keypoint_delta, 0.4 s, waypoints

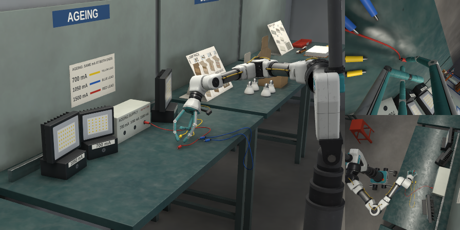R 53 781 2098, -28 78 -56, -35 -63 -69, 46, tips 0 53 154, 15 9 199, -16 9 200. Base. Camera 811, 0 30 95, 100 -1 0

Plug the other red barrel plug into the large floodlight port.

R498523495499499500499499500t500500501i500500500m499501499 B500500500
